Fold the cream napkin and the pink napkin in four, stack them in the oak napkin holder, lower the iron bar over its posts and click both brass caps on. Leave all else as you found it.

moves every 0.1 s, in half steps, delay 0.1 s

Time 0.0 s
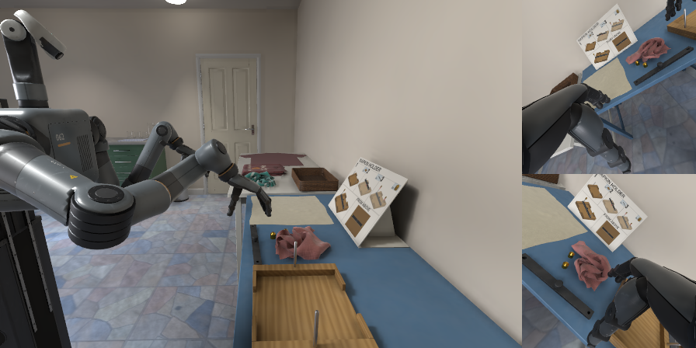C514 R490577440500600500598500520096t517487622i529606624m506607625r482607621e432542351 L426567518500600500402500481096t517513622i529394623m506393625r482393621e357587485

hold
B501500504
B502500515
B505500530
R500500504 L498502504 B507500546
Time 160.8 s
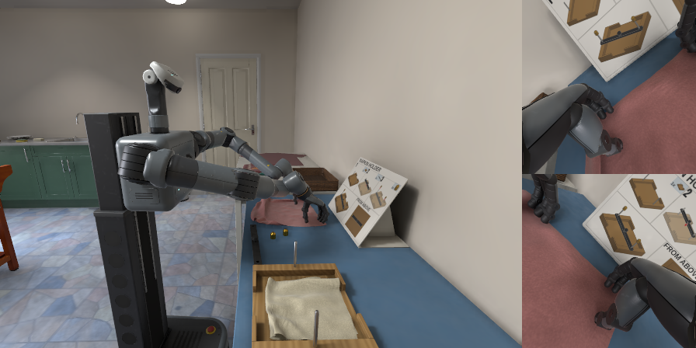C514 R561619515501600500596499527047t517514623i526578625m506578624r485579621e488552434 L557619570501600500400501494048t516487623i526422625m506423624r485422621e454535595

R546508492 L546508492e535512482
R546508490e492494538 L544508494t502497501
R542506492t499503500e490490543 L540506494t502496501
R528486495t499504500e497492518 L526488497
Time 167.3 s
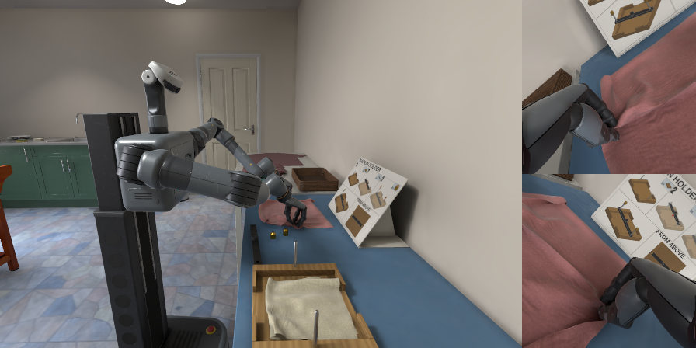C514 R539619508501600500597499524003t517525622i523542622m506548624r487548621e489551416 L534618583501600500402501483002t515471625i524452624m506453625r487452621e437522599

Rt504530489i499487493m500491496 Lt502484496i500502499m500502498
Lt504472490i499511495m500506496
Rt504531489 Lt506461483i498519492m500509495
Rt504531488 Lt506460482i498519491m500510494
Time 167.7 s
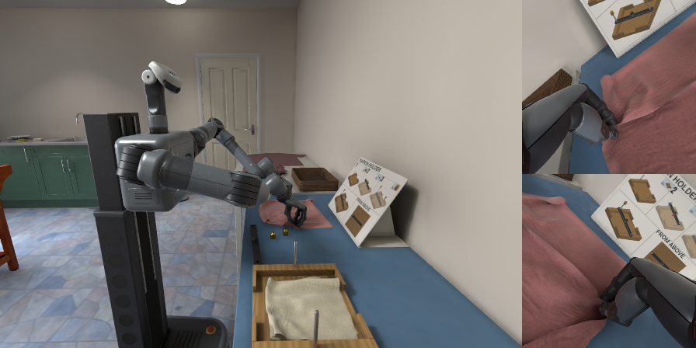C514 R539619508501600500597499523000t517530622i523544623m506546624r487548621e489551416 L534618583501600500402501483000t515467625i524451624m506452625r487452621e437522599

hold
hold
hold
R506488500498500502500 L506492506
R506464500 L506468506500500502500
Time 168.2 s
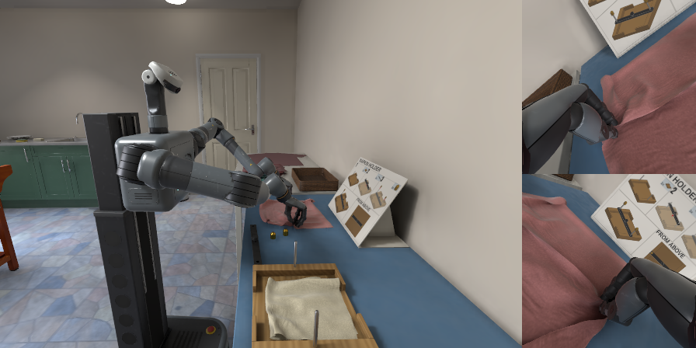C514 R539619508501600500597499523000t517530623i523545623m506546624r487548621e489551416 L534618583501600500402501483000t515467625i524453624m506451625r487452621e437522599

R504438500500500502500 L504442504
R498428496t504531488 L496428500
R496432494e505464490 L496432502
R500450494e503468490 L498448504
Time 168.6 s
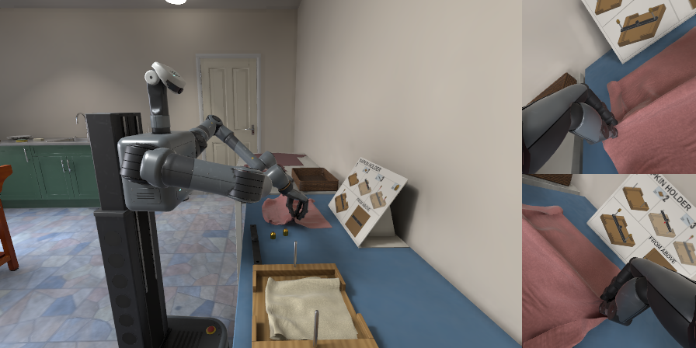C514 R540608507500600500597500523000t517530623i523545623m506547624r487548621e490546414 L535609584500600500402500483000t515466625i524452624m506451625r487452621e433517599

R504474498 L502474504
hold
R500500498
hold
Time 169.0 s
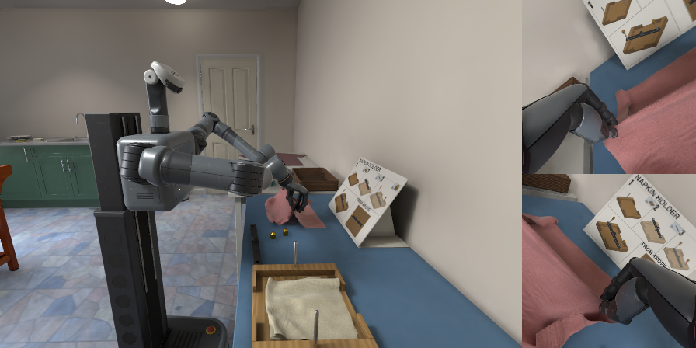C514 R540602507500600500597500523000t517531623i523546623m506547625r487548621e491542413 L535602584500600500402500483000t515466625i524452624m506451625r487452621e431514598

L498500502
hold
L500502502t506462482
hold
hold
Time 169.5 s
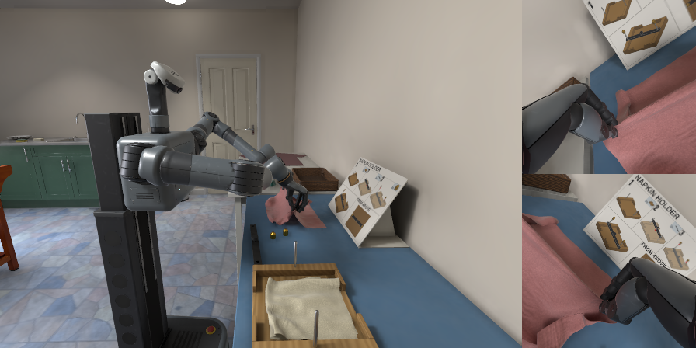C514 R539601507500600500597500523000t517531623i523546623m506547625r487548621e491542413 L534602584500600500402500483000t515466625i524452624m506451625r487452621e431514598

R500480496500502500500 L502478502500502500500
R498450494498506498500 L506450502500506498500
R495420490498508496500 L514420497500510496500
R491404488498510496500e504452496 L522402495500512496500
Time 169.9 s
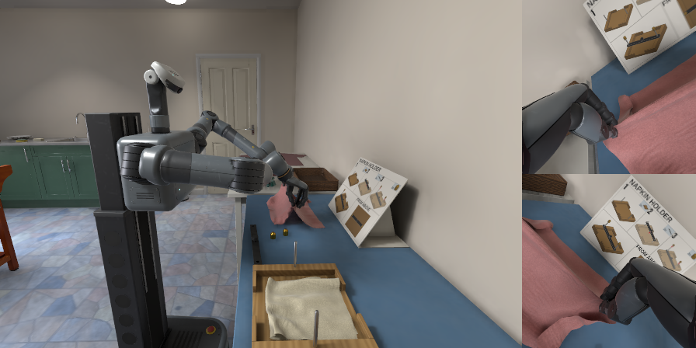C514 R539595506501600499598500521000t517531623i523546623m506547625r487548621e491540413 L535595584501600499401501486000t515466625i524452624m506451625r487452621e429512598

R491400486498514496500e502448496 L532398490500516496500
R489406485498516496500e500452500 L541404486498518494500e502492498
R485418485496520494500e498458504 L553416479498524492500e524512503
R481432483495526490500e499464510 L563430473498532492500e540522504
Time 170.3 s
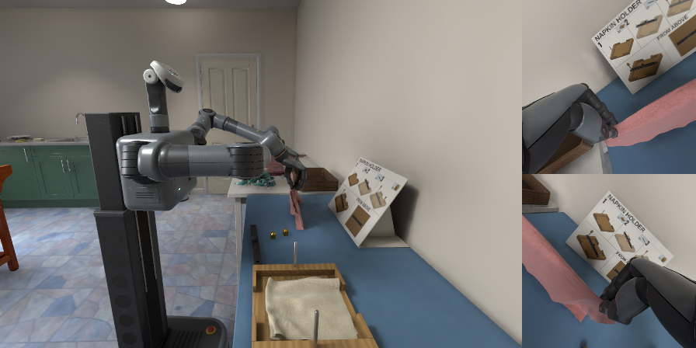C514 R537574504504600498599496510000t517531623i523546623m506547625r487548621e491530412 L543574581505600498400505497000t515466625i524452624m506451625r487452621e428509597

R479444481493530490500e499468514 L574438466497536488500e556522501
R479454481493530490500e499472518 L578454460495536488500e568522496
R479470487493530490500e499478522 L580468456495536488500e576524490
R482484491493530490500e497476528 L576482456497536488500
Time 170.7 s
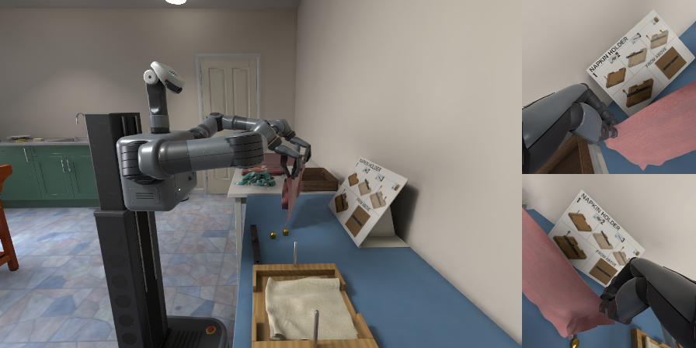C514 R533562500511599493599489489000t517531623i523546623m506547625r487548621e491523414 L558562572511599492403512523000t515466625i524452624m506451625r487452621e439514597

R484496497493530490500e496468534 L574494454497536488500
R486500499493530490500e494464534 L570498452495536488500m500512494
R486502501493530490500e490462541 L567502448495536488500
R486502501495530490500e488464543 L567502446495534488500
